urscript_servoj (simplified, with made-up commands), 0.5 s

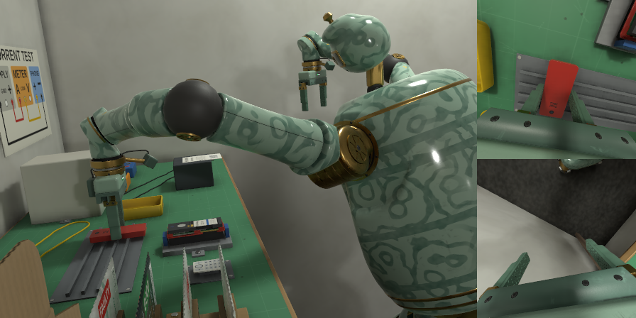R joints 147 51 -106 74 -126 141 149, 579 -384 167, 0 0 -100, 0 100 0, 110. L joints -2 118 14 92 143 -95 85, 516 502 25, 1 1 -100, -75 67 0, 48. Torso joints 130. Base. Camera -296 995 338, 66 -72 -20, -75 -66 -10
right: servoj([2.5729, 0.8881, -1.8415, 1.2991, -2.1996, 2.4635, 2.5969])
right: rq_move(0)
left: servoj([-0.0414, 2.0560, 0.2489, 1.5996, 2.5037, -1.6550, 1.4847])
left: rq_move(143)
set_torso([0.130])
set_base([0.000, 0.000, 0.0000])

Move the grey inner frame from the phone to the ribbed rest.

right: servoj([2.5736, 0.8890, -1.8416, 1.2999, -2.1997, 2.4638, 2.5967])
left: servoj([-0.0234, 2.0617, 0.2438, 1.5958, 2.5198, -1.6725, 1.4872])
left: rq_move(107)
set_base([0.000, 0.000, -0.0003])
